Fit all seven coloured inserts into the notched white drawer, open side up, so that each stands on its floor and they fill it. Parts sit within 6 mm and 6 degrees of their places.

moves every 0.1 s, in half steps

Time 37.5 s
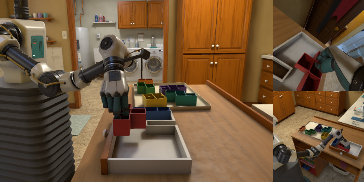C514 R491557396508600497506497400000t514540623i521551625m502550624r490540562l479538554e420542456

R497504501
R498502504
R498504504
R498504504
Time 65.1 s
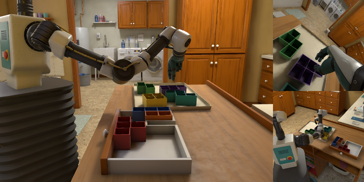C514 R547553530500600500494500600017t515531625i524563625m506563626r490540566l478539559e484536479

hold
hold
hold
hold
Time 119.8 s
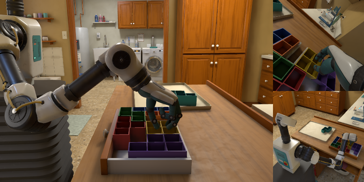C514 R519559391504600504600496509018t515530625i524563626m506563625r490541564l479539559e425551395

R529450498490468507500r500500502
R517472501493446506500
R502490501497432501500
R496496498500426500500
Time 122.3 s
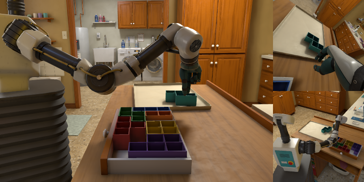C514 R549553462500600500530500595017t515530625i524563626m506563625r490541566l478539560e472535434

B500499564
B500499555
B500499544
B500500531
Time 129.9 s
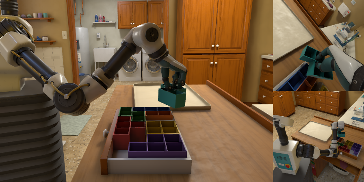C514 R530548432500600500595500532000t515540624i525549625m509553625r491540562l480538555e445548414

B490504419
B490504423
B490505427
B492504435
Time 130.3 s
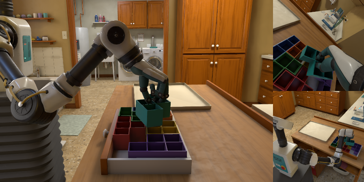C514 R510548396500600500600500510000t515540624i525549625m509553625r491540562l480538555e423548398

B493504443
B494503452
B495502463
B497501475
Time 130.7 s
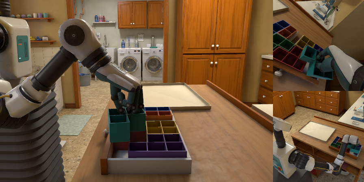C514 R493548377500600500600500495000t515540624i525549625m509553625r491540562l480538555e407548391

B499500488
hold
hold
hold
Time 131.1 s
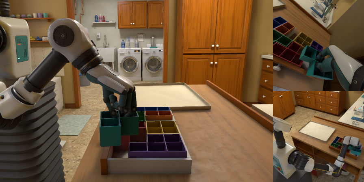C514 R490548374500600500600500493000t515540624i525549625m509553625r491540562l480538555e405548390

hold
hold
hold
hold
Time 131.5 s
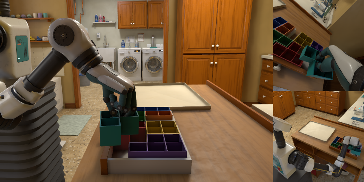C514 R490548374500600500600500493000t515540624i525549625m509553625r491540562l480538555e405548390

R509496515502508501500
R518496528502518501500
R526496535502522501500
R523498532501520503500
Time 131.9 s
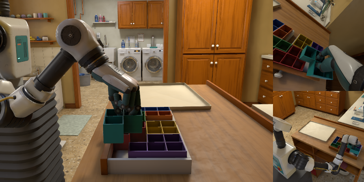C514 R493548378499600501599501484000t515540624i525549625m509553625r491540562l480538555e410549397

R513510521502512501500
R503522508500506500500
R497522501
R497510501
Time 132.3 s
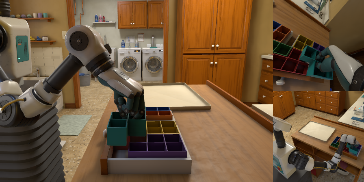C514 R495552380499600502598502478000t515540624i525549625m509553625r491540562l480538555e412552401

hold
R498498504
hold
hold
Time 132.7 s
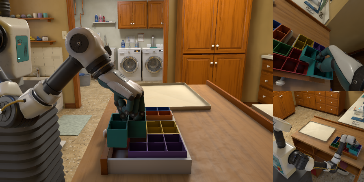C514 R495553380499600502598501478000t515540624i525549625m509553625r491540562l480538555e411552401

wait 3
R497498501
R497500501
R499504502502500501500
R499504502
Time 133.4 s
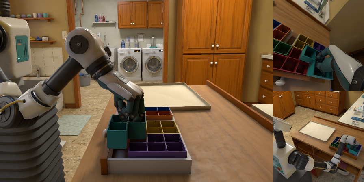C514 R495554380499600502598502478000t515540624i525549625m509553625r491540562l480538555e411552401

R500504500
R500502496
R501502494
R501502494
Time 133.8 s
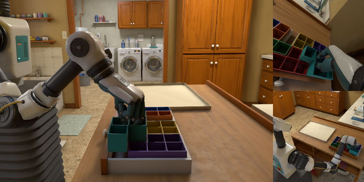C514 R496555379498600503598502478000t515540624i525549625m509553625r491540562l480538555e411552401

R499504497
R499504502
R498504504
R498504504
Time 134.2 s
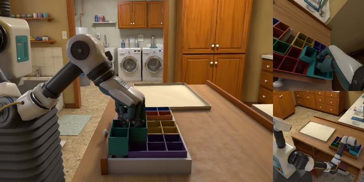C514 R496557379498600503598502478000t515540624i525549625m509553625r491540562l480538555e410553401

R498502504
R498502505
R498502505
R498504505
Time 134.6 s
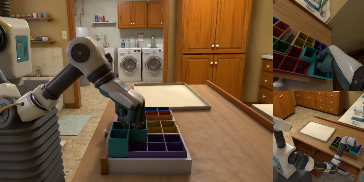C514 R496558379498600503598502478000t515540624i525549625m509553625r491540562l480538555e410554401

R498504504
R497504501
R497504501496500498500
R497506503495500498500
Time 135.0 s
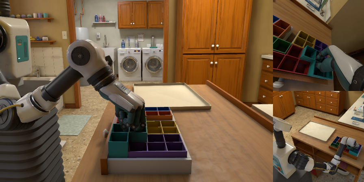C514 R496560379499600502598502478000t515540624i525549625m509553625r491540562l480538555e409554401

R496506505493500495500
R496508505492500494500
R495508507493500497500
R498506505495500498500
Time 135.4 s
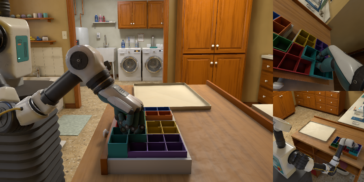C514 R496562379502600497598498478000t515540624i525549625m509553625r491540562l480538555e407557403

R498508504
R498508504
R498508504
R498508504
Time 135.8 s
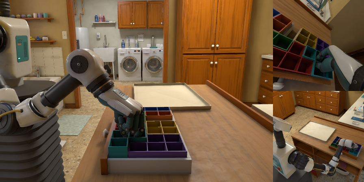C514 R496564380502600496598497478000t515540624i525549625m509553625r491540562l480538555e406559404

R497508503
R497508503
R497508501
R499506502
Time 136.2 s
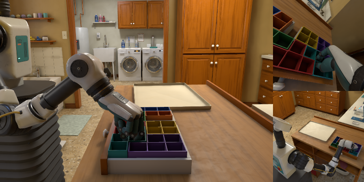C514 R495567380502600496598497478000t515540624i525549625m509553625r491540562l480538555e404560404

hold
R499496502
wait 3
R497496503
hold
Rt503522491i496490496m497490495l500499500
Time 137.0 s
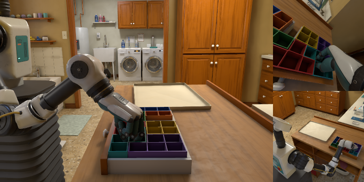C514 R495567380502600496598497478000t515540624i526549625m509553625r491540562l479538555e404560404

Rt501507498i499497499m499497499l500499500
Rt500499500i500501500m500501500l500501500
Rt500497500i500504500m500503500l500501500
Rt500495500i501507500m500505499
Rt500490499i500512500m499510499r500500502l500500502
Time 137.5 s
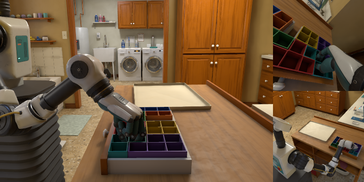C514 R495567380502600496598497478005t514536625i526555625m509557625r490541562l479538555e404560404

R499496502t501493500i499510500m499507500
Rm498504501
Ri498502500m498500501r500500502l500500502
Rt500501500
R498492504t500501500r500500502
